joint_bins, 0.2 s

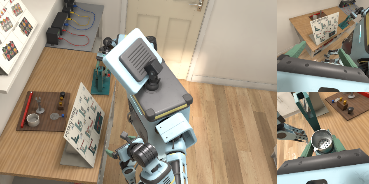R joints 103 138 -108 98 -40 80 -104, 101 -577 133, 49 62 -62, 78 -62 0, 57. L joints 74 67 -11 121 -51 91 -8, 308 254 444, 16 -76 -63, -97 -25 5, 110. Torso joints 502. Base. Camera 650 956 1533, -35 -62 -70, -91 40 10

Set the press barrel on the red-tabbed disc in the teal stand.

128 128 128 128 128 128 128 171 128 128 128 128 128 128 128 255 128 128 128 128
